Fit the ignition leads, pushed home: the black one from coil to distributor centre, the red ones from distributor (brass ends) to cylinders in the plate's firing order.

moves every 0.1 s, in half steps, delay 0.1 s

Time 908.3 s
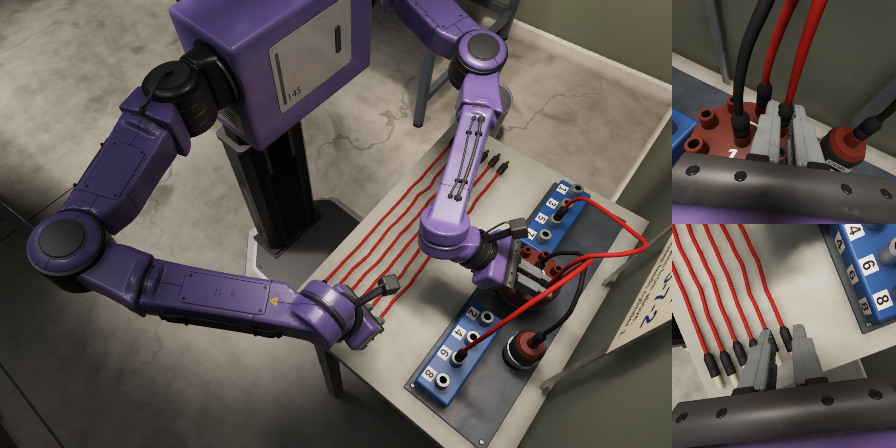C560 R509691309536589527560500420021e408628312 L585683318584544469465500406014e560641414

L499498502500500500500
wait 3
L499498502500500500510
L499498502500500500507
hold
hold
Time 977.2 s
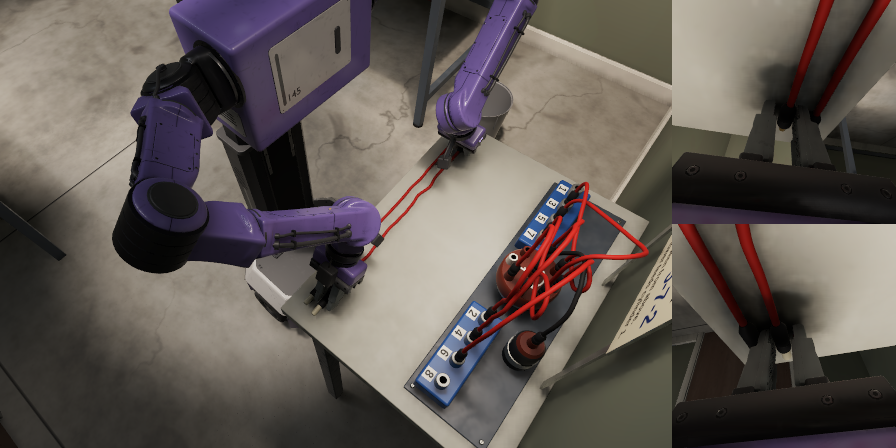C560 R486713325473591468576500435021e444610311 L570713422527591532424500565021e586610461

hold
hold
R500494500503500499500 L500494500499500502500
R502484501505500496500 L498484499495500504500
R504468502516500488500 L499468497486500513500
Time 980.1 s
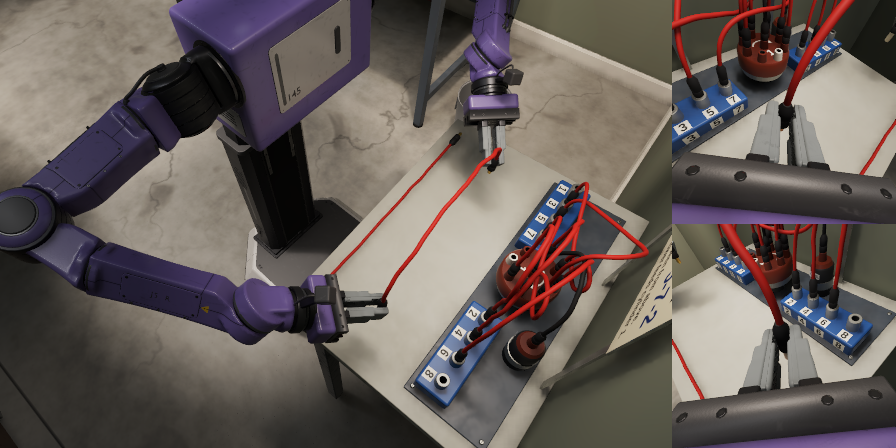C560 R513675307589543516518500402014e387630324 L570674378503546411400501497014e579625506

R538520427499540497500 L517492407493456501500
R555530416501542498500 L529498386496452500500
R575534413498538499500 L538504373496456500500
R588538423500530500500 L547512373498466499500
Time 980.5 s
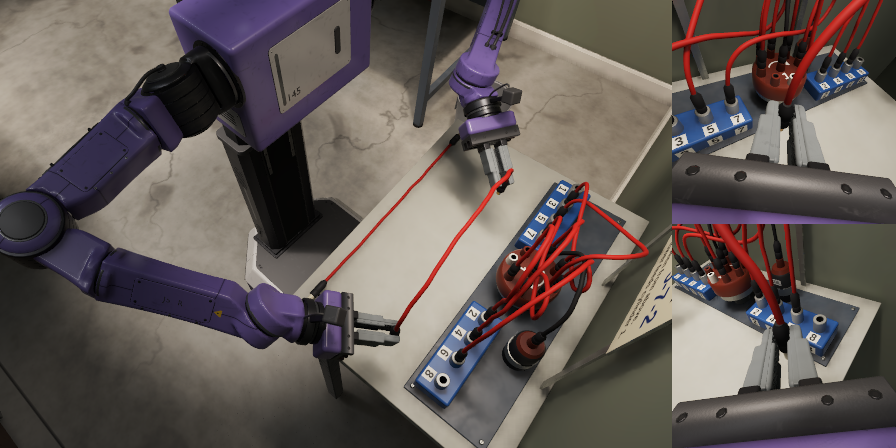C560 R518678296590542497496500400014e393627320 L573674364524543413403500474014e587626487

R588534439498520499500 L547518389498478499500
R580528462 L543520414
R566520479 L534518439500494500500
R546514491 L525514459
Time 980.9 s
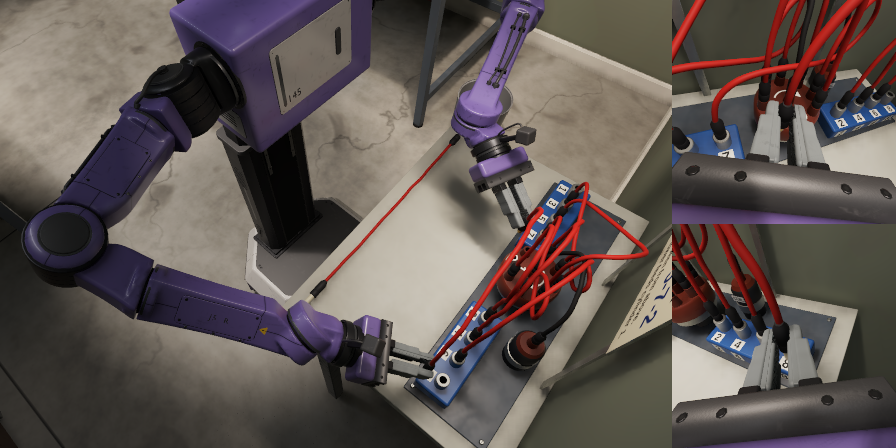C560 R532684285589542484483500402014e410623312 L579676345537542417409500460014e589627465

R530510496 L516510475
hold
hold
hold
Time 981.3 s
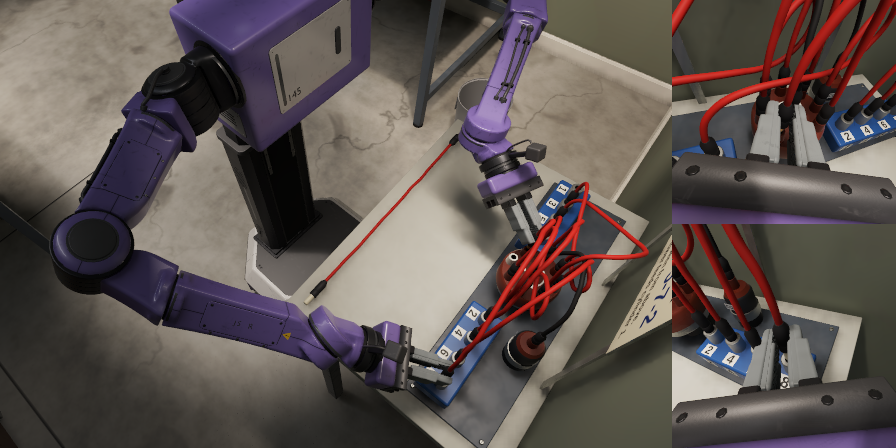C560 R538686283589542484482500402014e416624310 L582678339537542418409500459014e588628459

hold
hold
R501504498 L500506500
R501510498 L500510500
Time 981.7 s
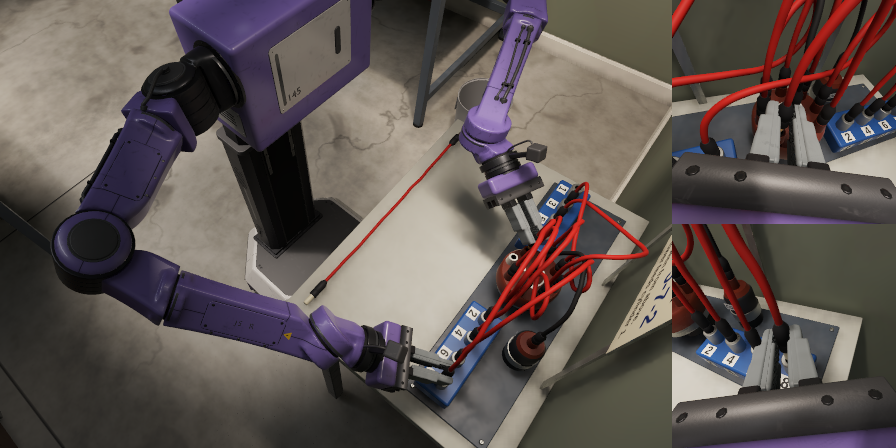C560 R538686283589542483482500402014e417625310 L583678339538542418409500459014e588628459

R501520498
R500528500 L500506500
R498528499 L500512500
R498530499502500501500 L500522500
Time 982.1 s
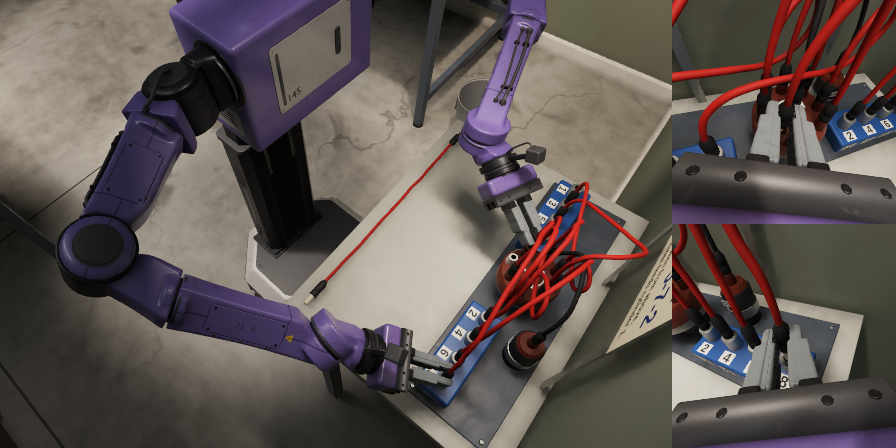C560 R538689283589542484482500402014e417627310 L583679339538543418409500458014e588629459

R502540496504500505500 L505538496505500503500
R503556495506500510500 L507552495509500505500
R504566493507500513500 L509558491512500507500
R504568493507500513500 L509562491512498507500
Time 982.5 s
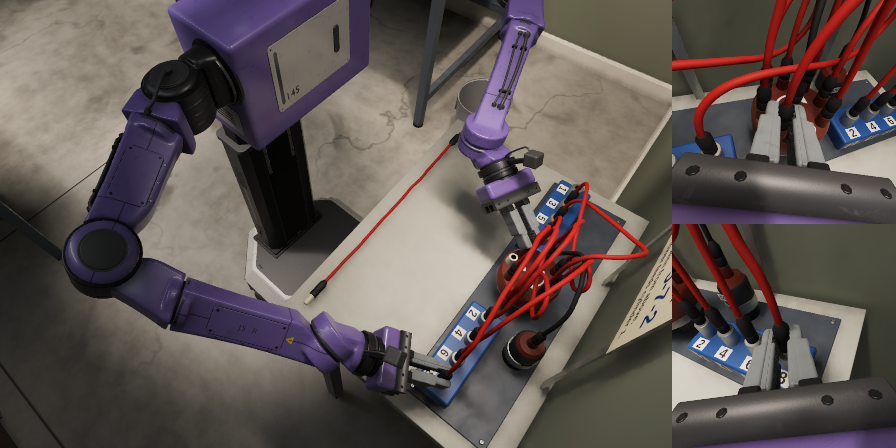C560 R538692283589542484482500402014e417631310 L583682339537543418409500459014e588631458

R504568493508500514500 L509556491
R504560493 L509550491
R502526496505498507500 L506526497506500506500
R501500498502498501500 L502502501502500501500
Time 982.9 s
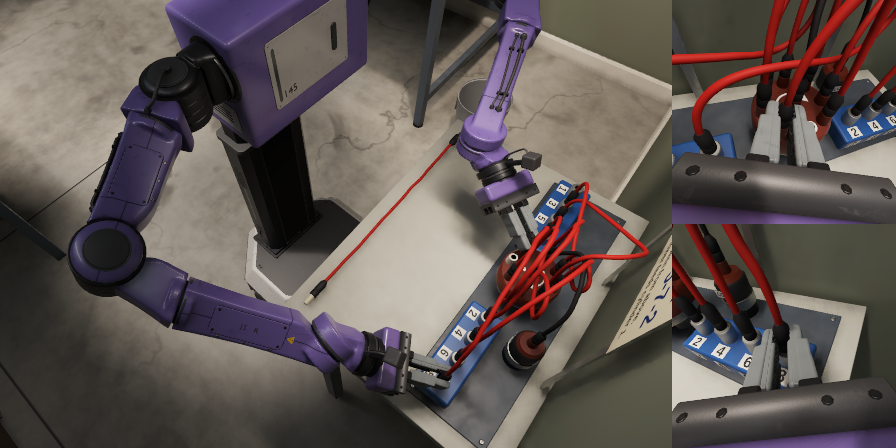C560 R538694283589542483481500402014e419633310 L582683339538542418409500458014e588632457

R500494500500500500500 L502496501500500500500
R500492500
L502494501
hold
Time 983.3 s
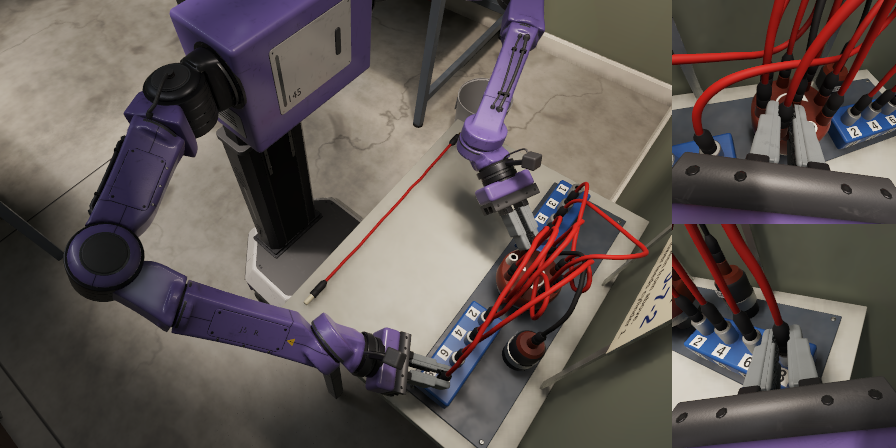C560 R538694283589542484482500402014e417631310 L582683339538542418409500459014e588631459

L502494501500500500500
hold
hold
hold
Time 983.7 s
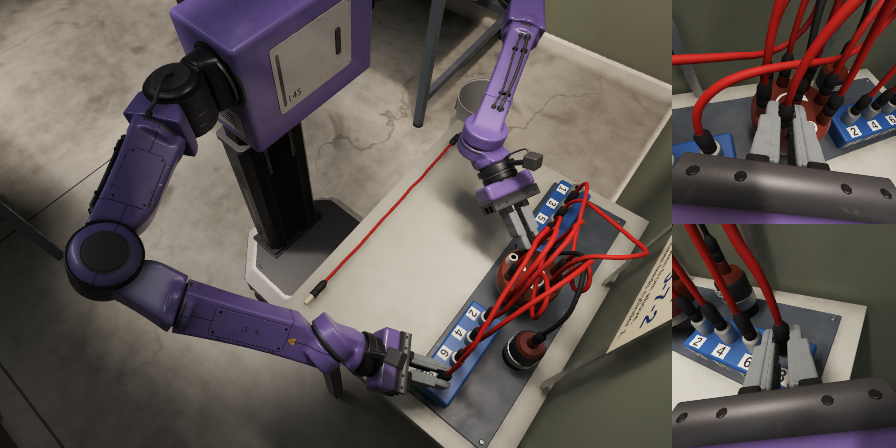C560 R538694283589543484482500402014e417630310 L583683339537543418409500459014e588631459

R499498502500500500500 L499498502500500500500
hold
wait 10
R499498502500500500510 L499498502500500500510
R499498502500500500507 L499498502500500500507
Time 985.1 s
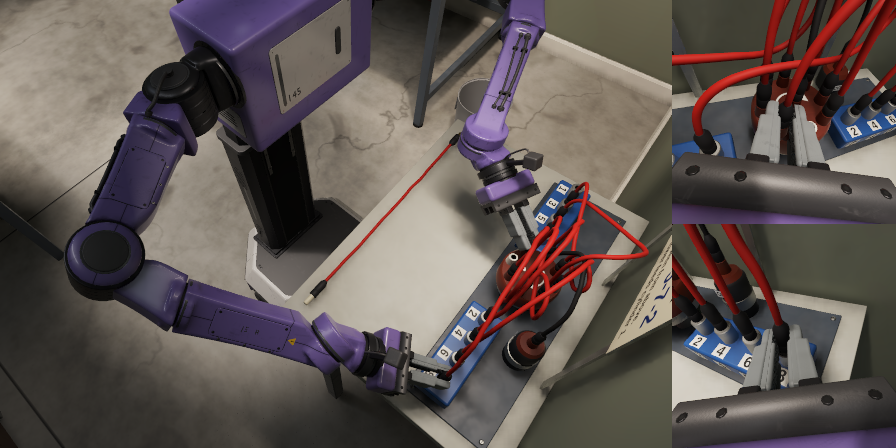C560 R538694283589543484482500402014e418630310 L583683339537543418409500459014e588631459

hold
hold
hold
R490496501 L497498510
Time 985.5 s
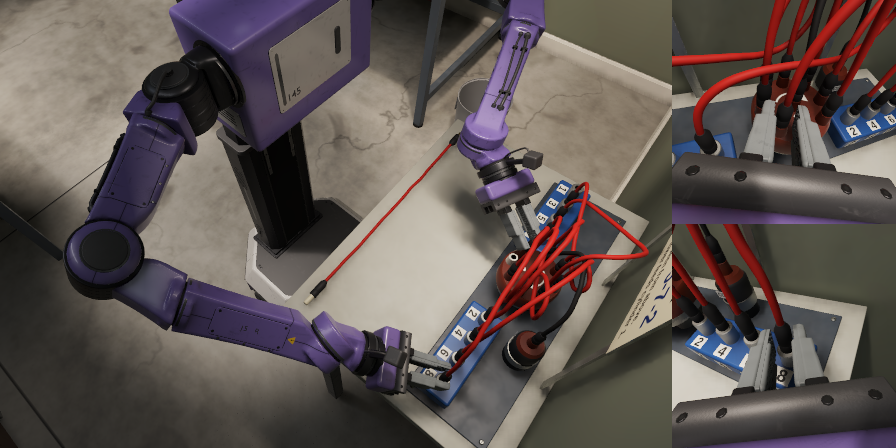C560 R538693283589543484482500402021e418630310 L582683339537543418409500459021e588631459

R476490503498500499500 L490492522498500499500
R450480509499498502500 L479482546500502500500
R425474516500496504500 L468476571504504502500
R409470528501490514500 L461474595513510505500
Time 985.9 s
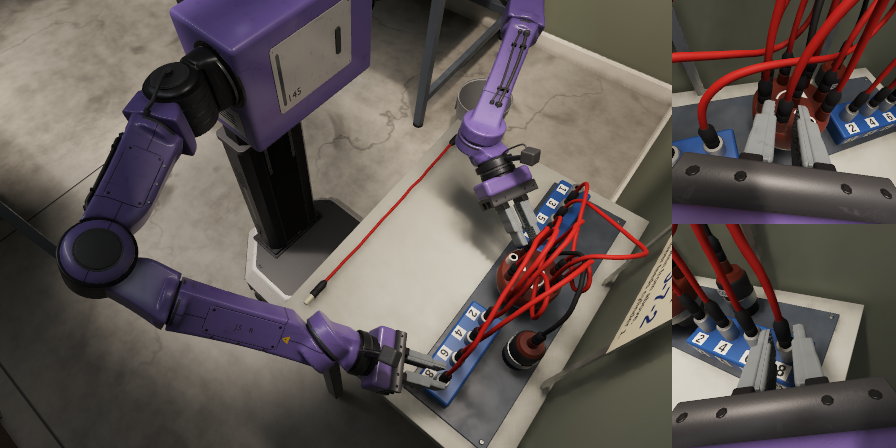C560 R535692283589543484482500402021e414629310 L581682342537543418409500459021e588630461

R403470540504484523500e413462534 L460478610523516508500
R406472551504476534500e418472537 L462484618534524512500
R413482562503468549500e434482532 L467494623549534515500
R419488569500460562500e460480523 L470500625559544517500
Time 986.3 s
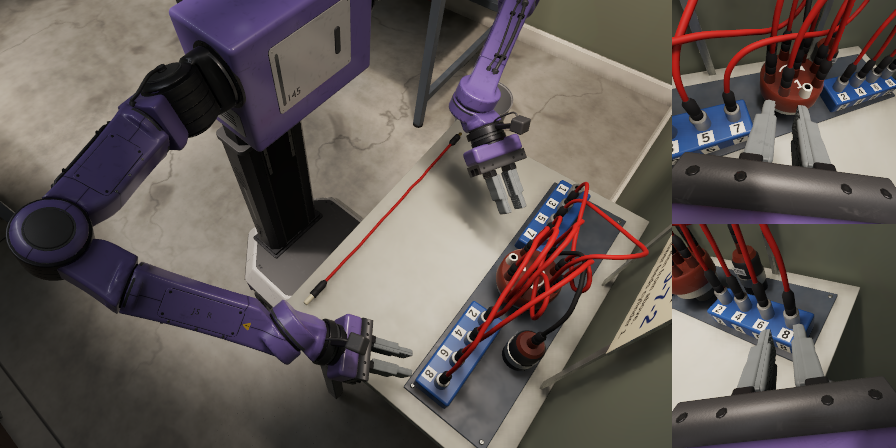C560 R520687289585552491489500401021e401623315 L576678358530552420406501466021e589624476

R425496575496454573500e493464508 L473508624569550515500
R427500579491450579500e525444496 L473512624576556515500
R431504583483446584500e554420489 L470516625582560509500e483450518
R431508583478446586500 L472522626585562503500
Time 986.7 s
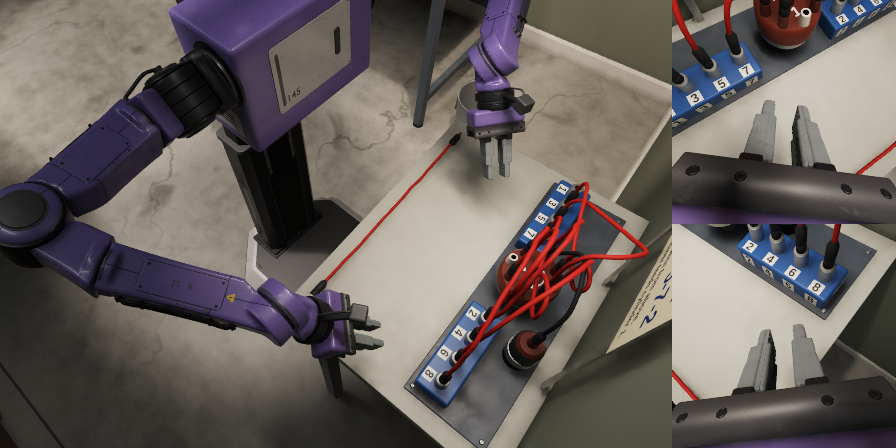C560 R508686301562578507513499401021e397619318 L572679378508579439401503490021e585613490

R433514584472444585500 L473530629587564495500
R431516583466446582500 L474534630586562488500
R432524582460446576500 L477540629584560480500
R433530580456446572500 L479546625581558474500
